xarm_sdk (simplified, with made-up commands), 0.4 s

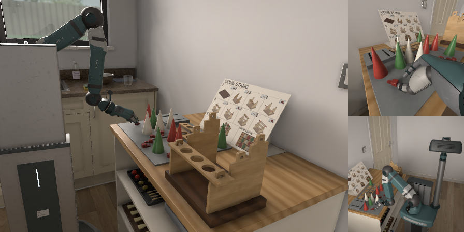R 25 -446 39, 42 -55 -73, -77 -63 3, 11, tips 15 29 124, 15 65 125, 6 44 75. Base. Camera -1191 -165 473, 88 -37 -31, -38 -93 4
arm.set_servo_cartesian([25.0, -446.0, 39.3, 177.5, -43.4, -49.0])
arm.set_gripper_position(95)
arm.move_thumb(15.3, 28.6, 124.0)
arm.move_index(15.5, 64.9, 124.9)
arm.move_middle(6.4, 43.6, 74.6)
base.move(0.0, 0.0, 0.0)

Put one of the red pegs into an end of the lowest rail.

arm.set_servo_cartesian([38.6, -461.1, 26.6, 176.8, -45.0, -47.4])
arm.set_gripper_position(96)
arm.move_thumb(15.4, 28.5, 124.0)
arm.move_index(15.3, 65.2, 124.9)
arm.move_middle(6.1, 43.6, 74.9)
